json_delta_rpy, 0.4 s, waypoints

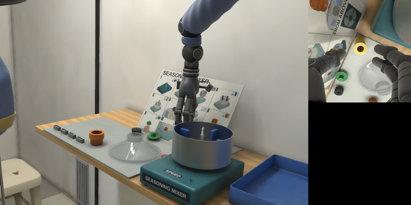R 838 -309 135, -1 0 -100, -100 -6 1, 58, tips 0 -41 177, 15 40 179, -15 40 178. Base. Camera -327 -744 523, 87 43 -25, 45 -89 5

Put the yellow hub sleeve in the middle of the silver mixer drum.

{"arm": {"position": {"x": 0.0, "y": 0.3, "z": -16.1}, "rotation": {"roll": 0.0, "pitch": 0.0, "yaw": 0.1}, "grip": 0.32, "thumb": {"thumb_x": 0.0, "thumb_y": 5.0, "thumb_z": 0.0}, "index": {"index_x": 0.0, "index_y": -6.0, "index_z": 0.0}, "middle": {"middle_x": 0.0, "middle_y": -5.0, "middle_z": 0.0}}}
